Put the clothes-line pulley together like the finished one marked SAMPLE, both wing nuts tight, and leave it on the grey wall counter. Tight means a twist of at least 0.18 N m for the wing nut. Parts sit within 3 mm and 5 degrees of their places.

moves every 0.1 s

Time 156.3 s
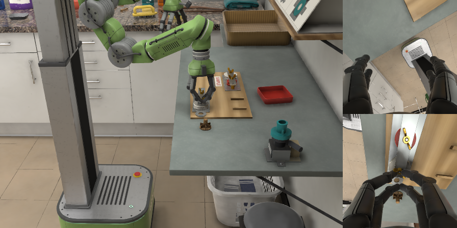C529 R523666584501599488600499506006t518489646i518511646m482504646r482494646e453630611 L499638702500600498444498417126t518574647i518426647m482426647r482574647e428604718

R494502501500538500500
R494503501500537501500
R494503501500532501500
R495503501500527500500
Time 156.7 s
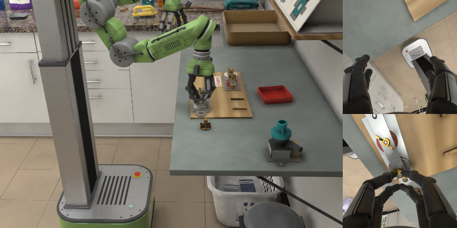C529 R521666585495599489589499454006t517488646i518511646m482504646r482494646e454629611 L499638702500600498444498417126t518574647i518426647m482426647r482574647e428604718

R496503501500523500500
R496503501500518501500
R497503500500510501500
hold
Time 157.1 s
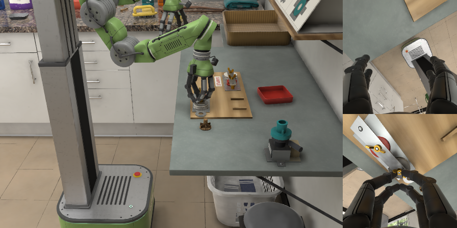C529 R520666585493599491574499433007t516488646i518511646m482504646r482494646e455629611 L499638702500600498444498417126t518574647i518426647m482426647r482574647e428604718

hold
R498502500500499501500t502511495i499486494m500486492r500513493
R498502499500497501500t501504499i500495498m500495498r500505498
R498501499500496501500t500499500i500501500m500501500r500499500
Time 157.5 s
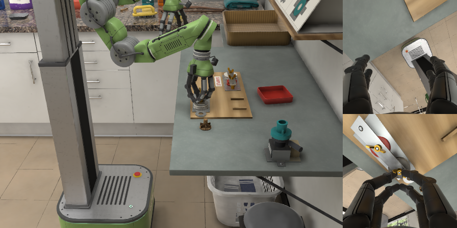C529 R520666585493599491575500434007t516488646i518511646m482504646r482493646e455629611 L499638702500600498444498417126t518574647i518426647m482426647r482574647e428604718

R498500499499495501500t500498500m500501500r500499500
R499499499499492500500t500498500i500502500m500502500r500499500
R500497499500489500500t500497500i500502500m500502500r500498500
R500495499500487500500t501494500i500506500m500507500r500493500
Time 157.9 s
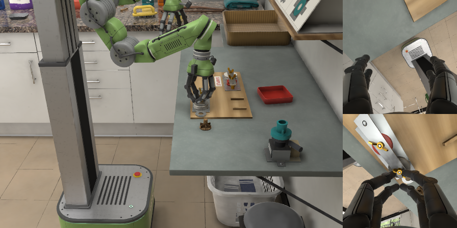C529 R521666585494599490582500443012t516485647i518513646m482507647r482491646e455629611 L499639702500600498444498417126t518574647i518426647m482426647r482574647e428604718

R500493499500488500500t501490500i500512500m500516500r500486500
R500485500500493500500t502486500i500516500m500520500r500482500
R499477500t501484500i500518501m500521500r500481501
R498469501499499497500t501483500i500518501m500520500r500481501
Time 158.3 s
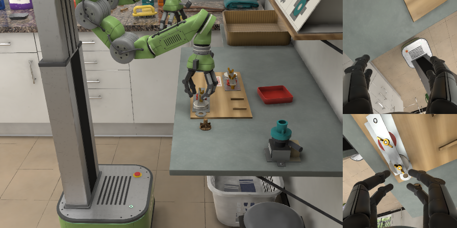C529 R521660584495599489588500453043t518469647i518529646m482526647r482473646e455624611 L499638702500600498444498417126t518574647i518426647m482426647r482574647e428604718

R497465501498500494500t501486500i500515500m500517500r500484500
R497468502496500489500t500493500i500508500
R496474502495500485500t500498500
R496482502495500484500i500501500m500502500
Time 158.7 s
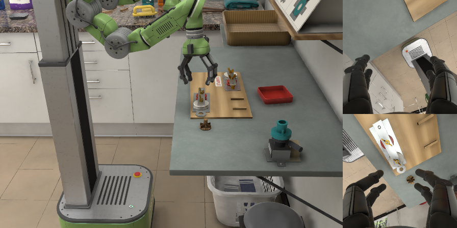C529 R520646585510598483587483454069t518457647i518542647m482542647r482458647e449622613 L499638702500600498444498417126t518574647i518426647m482426647r482574647e428604718

R496489502496500485500r500499500
R498495501497500491500
R499498500499500497500
hold
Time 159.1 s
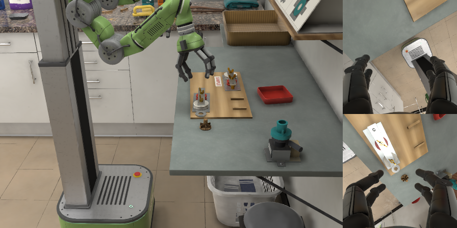C529 R520643585524595479584469455070t518457647i518543647m482543647r482457647e444628615 L499638702500600498444498417126t518574647i518426647m482426647r482574647e428604718

hold
hold
hold
hold
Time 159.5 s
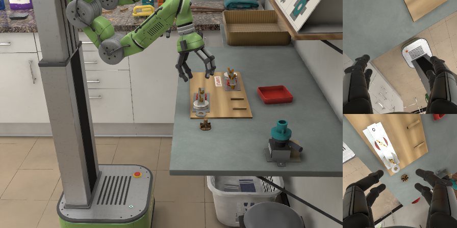C529 R520643585524595479584469455070t518457647i518543647m482543647r482457647e444628614 L499638702500600498444498417126t518574647i518426647m482426647r482574647e428604718

hold
hold
hold
hold
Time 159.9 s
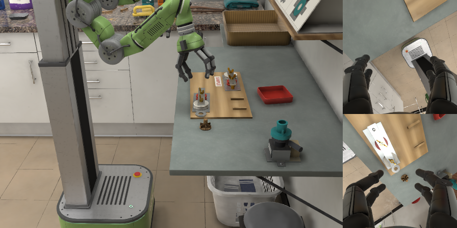C529 R520643585524595479584469455070t518457647i518543647m482543647r482457647e444628614 L499638702500600498444498417126t518574647i518426647m482426647r482574647e428604718

done
